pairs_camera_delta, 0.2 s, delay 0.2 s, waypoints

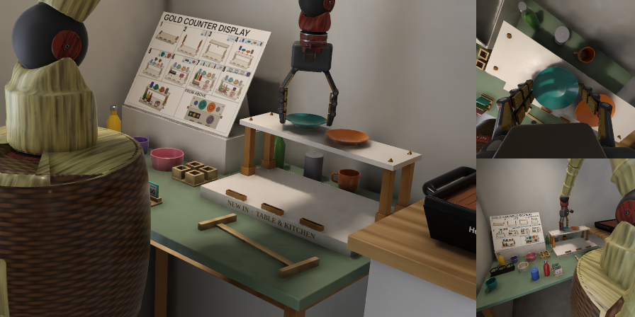R 163 -97 1757, -6 95 32, 99 9 -11, 97. Base. Camera 635, 5 -95 -32

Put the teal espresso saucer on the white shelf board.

position x=+0 y=+12 z=+4 rotation rx=-0.1 ry=+0.1 rz=-0.7 grip=-3 | base forward=+0 left=+0 turn_left=+0.1
